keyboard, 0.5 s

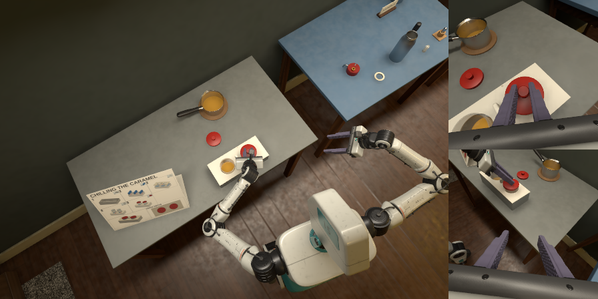R 380 1364 484, -63 74 21, 31 0 95, 64. L 6 1510 511, -1 73 69, 100 -1 3, 24. Base. Camera 1630, -8 94 33, 100 8 0

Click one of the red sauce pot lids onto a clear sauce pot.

L> r18 s2 x24
